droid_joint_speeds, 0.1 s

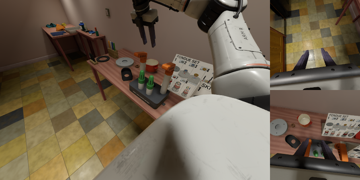R joints 126 51 -112 71 -97 109 99, 508 -508 360, 1 -43 -90, -100 -3 0, 55. L joints 94 68 -63 112 -94 100 43, 479 340 327, 42 1 -91, 2 -100 0, 55. Torso joints 355. Base. Head -42 45. Camera 130 -54 546, 53 -47 -71, -67 -74 0

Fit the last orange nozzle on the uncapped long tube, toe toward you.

[0.29, 0.12, -0.15, 0.23, 0.09, 0.08, 0.03, 0.26, -0.02, -0.01, -0.01, 0.00, -0.02, -0.02, 0.01, 0.57, 0.009, 0.000, 0.000, 0.00, 0.00, 0.00]
